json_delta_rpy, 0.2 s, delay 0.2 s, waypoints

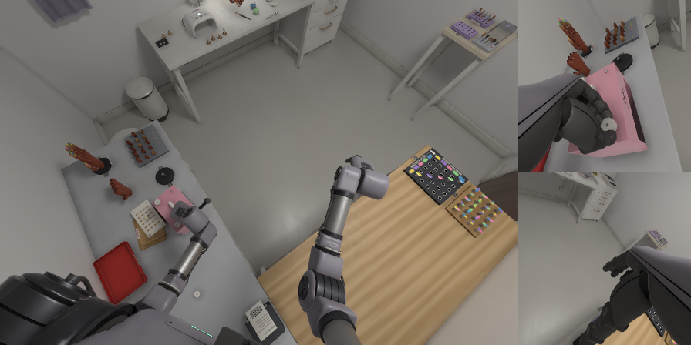R 597 -185 315, 0 0 -100, 100 0 0, 96, tips 15 -12 123, 26 105 124, 5 106 125, -16 106 122, -40 102 103. L 252 372 134, 1 0 -100, -9 -100 0, 16, tips 14 -28 124, 22 -60 125, 5 -59 125, -12 -43 55, -28 -39 51. Base. Camera 212 21 1052, 34 14 -93, 38 -93 0

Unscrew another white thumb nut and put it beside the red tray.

{"right": {"position": {"x": 0.2, "y": 0.2, "z": 0.1}}, "left": {"position": {"x": -1.5, "y": 0.2, "z": -0.1}, "rotation": {"roll": 0.2, "pitch": 0.3, "yaw": 51.2}, "grip": 0.02, "thumb": {"thumb_x": 2.1, "thumb_y": -12.0, "thumb_z": -3.2}, "index": {"index_x": -1.0, "index_y": 7.5, "index_z": -2.1}, "middle": {"middle_x": 0.0, "middle_y": 5.2, "middle_z": -2.4}, "ring": {"ring_x": 0.1, "ring_y": 0.0, "ring_z": -0.1}, "little": {"little_x": 0.5, "little_y": 1.0, "little_z": 1.6}}}
